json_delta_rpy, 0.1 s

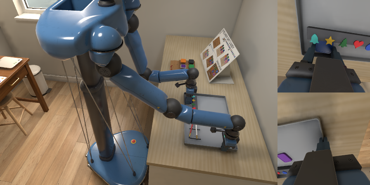R 681 -210 861, 0 1 -100, 1 -100 -1, 3. L 489 158 857, 1 -2 -100, -3 -100 2, 54. Base. Camera 335 -897 1840, -14 73 -67, 99 17 -1

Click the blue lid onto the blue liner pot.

{"right": {"grip": 0.00}, "left": {"rotation": {"roll": -0.1, "pitch": 0.0, "yaw": 1.1}, "grip": 0.47}}
